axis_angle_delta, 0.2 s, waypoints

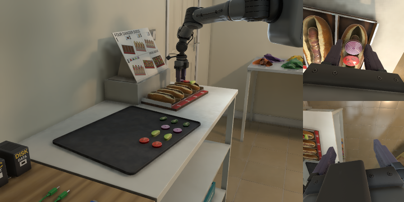R 391 -159 523, 0 0 -100, -50 -87 0, 94. L 617 331 78, 0 0 -100, 62 -78 0, 53. Base. Camera -1037 1004 529, 91 -26 -32, -28 -96 0

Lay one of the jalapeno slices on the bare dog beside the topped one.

right position: 0.0 0.0 0.0
left position: -0.7 0.5 1.5; rotation: -0.99 0.16 0.02 0.5; gripper: 5.6
base: 0.0 0.0 0.0
